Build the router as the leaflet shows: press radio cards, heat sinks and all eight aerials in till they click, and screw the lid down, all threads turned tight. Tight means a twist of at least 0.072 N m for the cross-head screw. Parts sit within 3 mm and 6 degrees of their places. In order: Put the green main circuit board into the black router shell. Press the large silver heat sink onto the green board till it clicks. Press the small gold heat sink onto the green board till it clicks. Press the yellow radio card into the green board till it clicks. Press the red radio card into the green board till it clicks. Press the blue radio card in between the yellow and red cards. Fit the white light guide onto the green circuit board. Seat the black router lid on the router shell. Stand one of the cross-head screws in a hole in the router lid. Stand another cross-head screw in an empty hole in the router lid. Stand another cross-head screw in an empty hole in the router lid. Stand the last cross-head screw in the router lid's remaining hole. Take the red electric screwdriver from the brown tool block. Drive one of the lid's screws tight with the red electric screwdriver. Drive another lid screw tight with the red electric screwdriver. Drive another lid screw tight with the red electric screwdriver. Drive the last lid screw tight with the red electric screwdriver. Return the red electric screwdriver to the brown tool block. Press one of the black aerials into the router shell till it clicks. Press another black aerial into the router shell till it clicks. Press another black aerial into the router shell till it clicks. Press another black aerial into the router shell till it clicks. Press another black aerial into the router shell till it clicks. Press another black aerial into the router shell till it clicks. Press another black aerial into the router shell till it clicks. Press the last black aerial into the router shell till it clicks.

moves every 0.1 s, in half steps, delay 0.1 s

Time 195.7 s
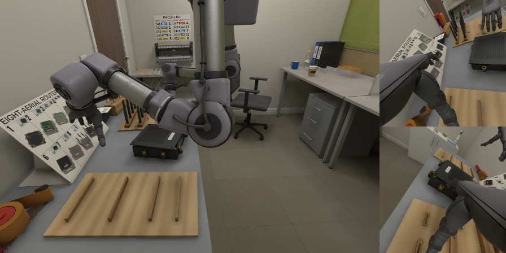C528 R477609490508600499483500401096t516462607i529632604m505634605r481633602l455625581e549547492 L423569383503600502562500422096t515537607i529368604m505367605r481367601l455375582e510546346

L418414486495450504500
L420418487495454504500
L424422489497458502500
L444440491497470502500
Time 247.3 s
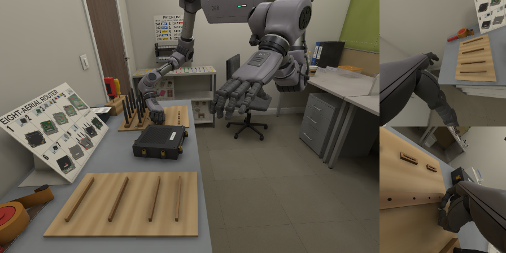C528 R452620491481596479574500433000t515539608i522556609m505544571r489540564l473538557e493538566 L535546362500600500582500558096t515537607i529368604m505367605r481367601l455375582e592545427

Rm500500497l500500498
Rm500500497r500501498
Rt500502499i500498499m500500499r500501500
Rt500499500i500500499m500500502r500500501l500500501
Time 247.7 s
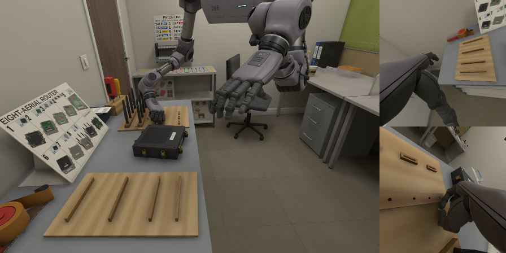C528 R452620491480596479574500433000t515538608i522556610m505544568r489541560l473538555e493538566 L535545362500600500582500558096t515537607i529368604m505367605r481367601l455375582e592545427

Ri500501500
Rt500499500
Rt500498500i500502500
Rt500498500i500503500
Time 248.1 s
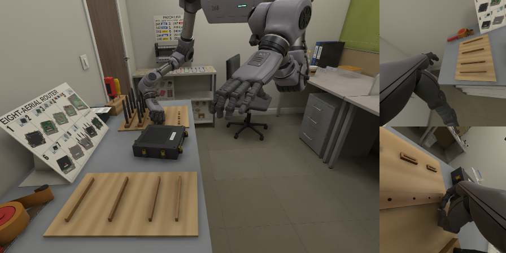C528 R452620491480596479574500433000t515537608i522557609m505544570r489540562l473538556e493538566 L535545362500600500582500558096t515537607i529368604m505367605r481367601l455375582e592545427

Rt500497500i500505500
hold
Ri500504501
hold
R501502503
R502502510
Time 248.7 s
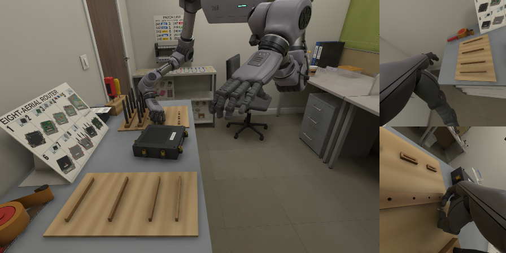C528 R452620491480596479574500433003t515534608i522561609m505544570r489540562l473538556e493538566 L535545362500600500582500558096t515537607i529368604m505367605r481367601l455375582e592545427

R502502510501498503500i500501501
Ri500501501m500500503r500500503l500500502
R501504503t501504500i500497500m500500504r500500505l500500504
R501506503500500500500t500504500i499495500r500500504l500500503
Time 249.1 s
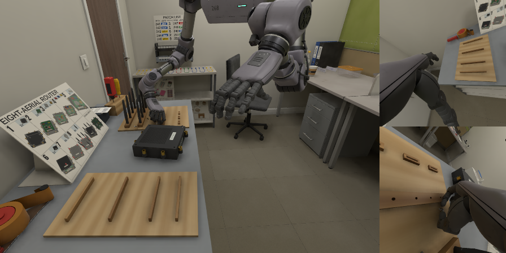C528 R452620492480596479575501434004t515534608i522561609m505544572r489540563l473538557e493537567 L535545362500600500582500558096t515537607i529368604m505367605r481367601l455375582e592545427

Rt500504500
Rt500503500i500496500
Ri500496500
Rt500503500i500496500
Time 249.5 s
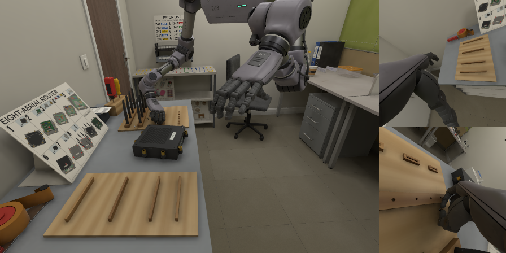C528 R452620492480596478575501433000t516539608i522556609m505544574r489540566l473538559e493537567 L535545362500600500582500558096t515537607i529368604m505367605r481367601l455375582e592545427

Rt500503500i500496501
Rt500504500i500496500
Ri500495500
Rt501501499i500498499r500500499
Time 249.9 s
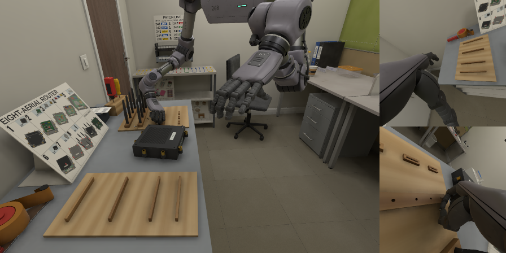C528 R452620492480596478575500433000t515542609i521553610m505544574r489540566l473538559e493537567 L535545362500600500582500558096t515537607i529368604m505367605r481367601l455375582e592545427

R499500502t501502498i500498498m500500497r500500497l500500498
R499490502t501504498i500496498
R505476498504502502500m500500497r500500497l500500497
R519464491510508502500m500500497r500500497
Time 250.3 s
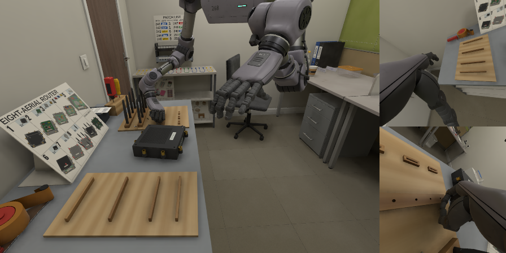C528 R453617492479596480574502433000t516542608i521552609m505544571r489540563l473538557e493536568 L535545362500600500582500558096t515537607i529368604m505367605r481367601l455375582e592545427

R537456486517514505500m500500497r500500497l500500498
R550448485525522507500m500500497r500501497l500501498
R543454501528530510500m500500497
R525474524529532513500l500501498
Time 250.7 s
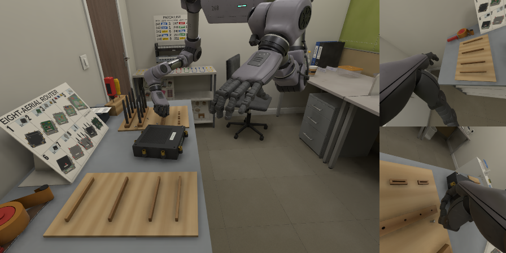C528 R461607491473596500562517424000t515542608i521552610m505544567r488541559l473538555e510539565 L535545361500600500582500558096t515537607i529368604m505367605r481367601l455375582e592545427

R501494553527530512500t501502499i500498499m500500499l500501499
R483510578527530514500m500500501r500500501
R472512593528532516500l500500501
R472506588526534520500t500502499
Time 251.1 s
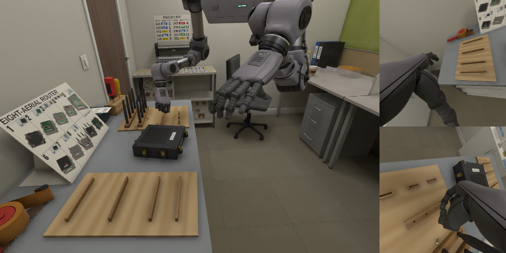C528 R459607507467590526540539417000t516542608i521552610m505544567r488541560l473539554e517536569 L535545362500600500582500558096t515537607i529368604m505367605r481367601l455375582e592545427

R471494586528544530500m500500501
R470482583532556542500
R469470576529560554500
R464462563523558562500
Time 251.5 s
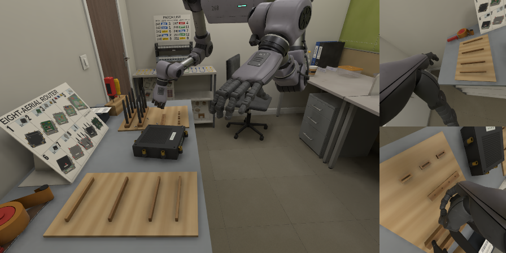C528 R452603527460570559492561421000t515542608i521552610m505544568r488541560l473539555e525533571 L535545362500600500582500558096t515537607i529368604m505367605r481367601l455375582e592545427

R463460540513550569500
R463460514503538573500i500499499
R469464486495524572500
R474470460487512571500
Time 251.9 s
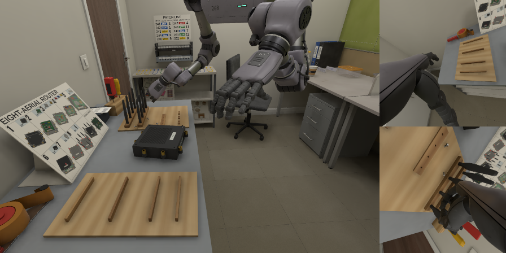C528 R443593532451545574440544433000t515542608i521553610m505544568r488541560l473539555e533534566 L535545362500600500582500558096t515537607i529368604m505367605r481367601l455375582e592545427

R482478431477498567500
R492488409471486561500
R505502393470480548500
R518512388474476534500
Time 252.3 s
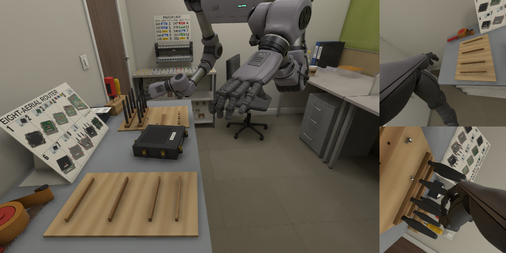C528 R441589513430533563434501425000t515542608i521553610m505544568r488541560l473539555e535537558 L535545362500600500582500558096t515537607i529368604m505367605r481367601l455375582e592545427

R532516383478476525500
R543520386483480514500i500498499
R540524384482478512500
R528528386479472513500
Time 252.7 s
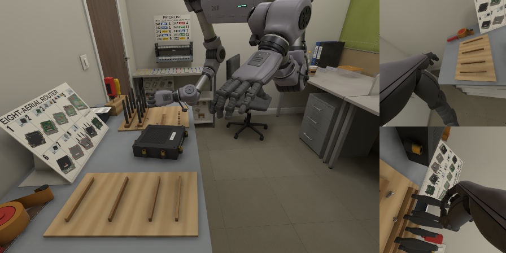C528 R449593487416529546448480417000t515542608i521553610m505544568r488541560l473539555e538541544 L535545361500600500582500558096t515537607i529368604m505367605r481367601l455375582e592545427

R507530394480470511500
R488530407482472505500
R482530436488480501500
R488530467494488499500
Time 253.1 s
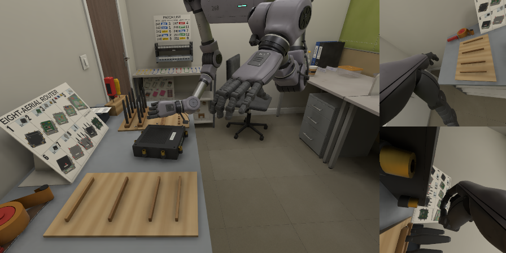C528 R448599467408528526465467412000t515542608i521553610m505544568r488541560l473539555e529545536 L535545362500600500582500558096t515537607i529368604m505367605r481367601l455375582e592545427

R497522486496492498500
R500510496
R500502500500500500500
hold
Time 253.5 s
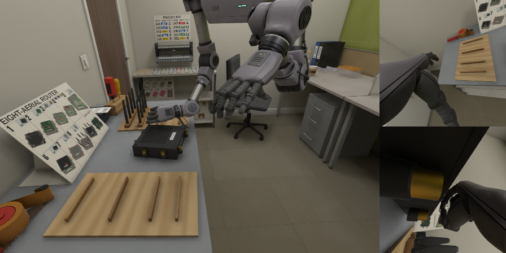C528 R447602465407529523468465412000t515542608i521553610m505544568r488541560l473539555e527546534 L535545362500600500582500558096t515537607i529368604m505367605r481367601l455375582e592545427

hold
R500494500
R499482502499500497500
R497480507499500488500t501501499i500499499m500500501r500500501l500500501
R495488517497498472500t500500499m500499503r500499503l500499502
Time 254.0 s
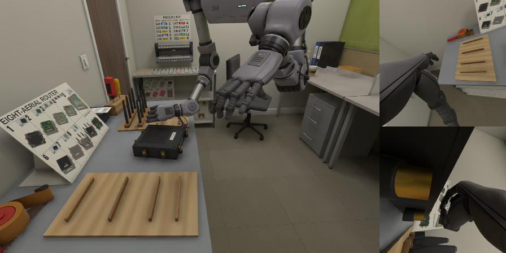C528 R447600465408531523467466412000t515542608i521553610m505544568r488541560l473539555e529545537 L535545362500600500582500558096t515537607i529368604m505367605r481367601l455375582e592545427

R492498529495498461500t500495500i500503500m500500505r500499505l500499504
R492502538493496451500t500495500i500505500m500500505r500499505l500499504
R496504540493496451500i500503500
R498504539492498457500t500494500i500505500
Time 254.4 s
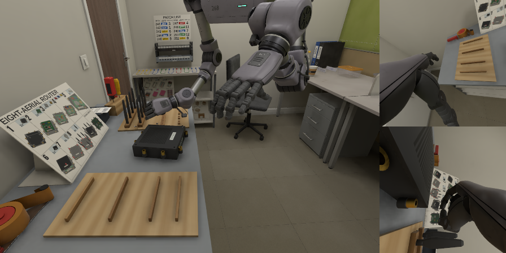C528 R446600472422559519459474412000t515538608i522556609m505544573r489540565l473538559e533542546 L535545362500600500582500558096t515537607i529368604m505367605r481367601l455375582e592545427

R501506533494498464500t501492500i501507500
R502506529496498470500t501492500
R505508528497500472500t500495500
R507508525495500476500
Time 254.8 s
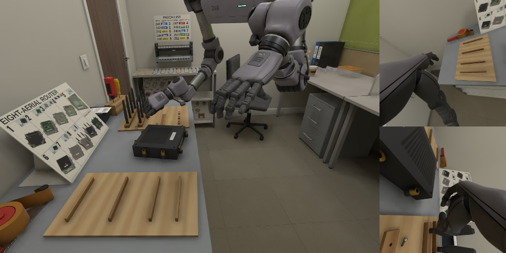C528 R447602479440578514456482412008t516530608i522563609m505544574r489540566l473538559e537540549 L535545362500600500582500558096t515537607i529368604m505367605r481367601l455375582e592545427

R508510526496500474500i500501500
R509512524497500472500
R510514522495500467500
R508516526493498460500
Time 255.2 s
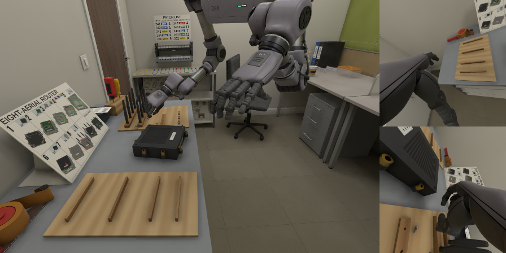C528 R449605484457590510453487413010t515529608i522564609m505544574r489540566l473538559e537539551 L535545362500600500582500558096t515537607i529368604m505367605r481367601l455375582e592545427

R508516526491498455500
R507518525490498452500
R506516522491498457500
R501512518492498468500
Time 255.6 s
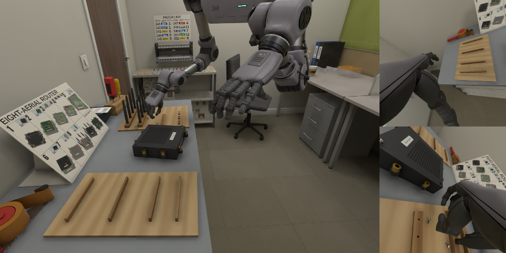C528 R452609489488599503452497412010t515529608i522564609m505544574r489540566l473538559e523538563 L535545362500600500582500558096t515537607i529368604m505367605r481367601l455375582e592545427

R501508512495498481500
hold
hold
hold
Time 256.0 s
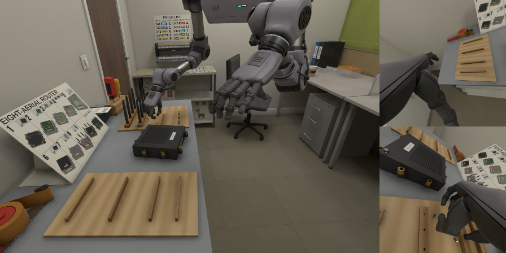C528 R453611491500600500453500412010t515529608i522564609m505544574r489540566l473538559e518537567 L535545362500600500582500558096t515537607i529368604m505367605r481367601l455375582e592545427

R500504500500502500500
R499518502500508500500
R497534503500514500500
R497538503500512500500
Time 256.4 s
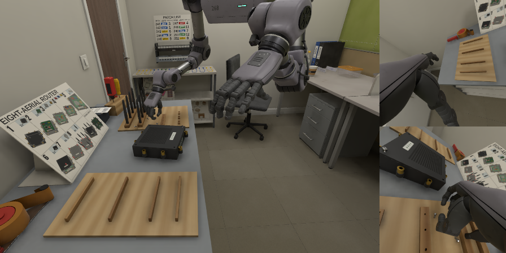C528 R453613491500600500449500414010t515529608i522564609m505544574r489540566l473538559e519538565 L535545362500600500582500558096t515537607i529368604m505367605r481367601l455375582e592545427

R497532501499508502500
R499524502499504502500
R502518501500502500500
R500508500
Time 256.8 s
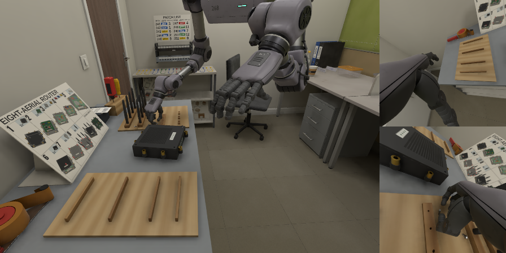C528 R452620492500600500445500417010t515529608i522564609m505544574r489540566l473538559e520540562 L535545362500600500582500558096t515537607i529368604m505367605r481367601l455375582e592545427

hold
hold
R500502500
R500504500
hold
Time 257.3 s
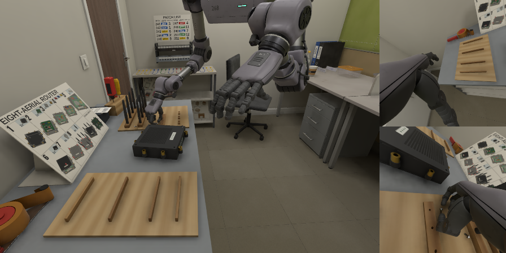C528 R452621492500600500445500417010t515529608i522564609m505544574r489540566l473538559e519540562 L535545362500600500582500558096t515537607i529368604m505367605r481367601l455375582e592545427

R500502500
Rt500504500i500497500
Rt500505500i499495500
hold
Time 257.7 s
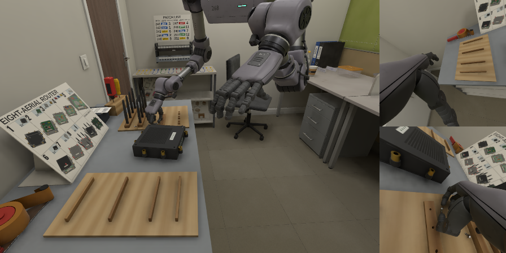C528 R452621492500600500445500417008t515530608i522563609m505544574r489540566l473538559e519540562 L535545362500600500582500558096t515537607i529368604m505367605r481367601l455375582e592545427

Rt500503500i499495500
Ri499495500
Rt500502500
Rt500499500i500499499
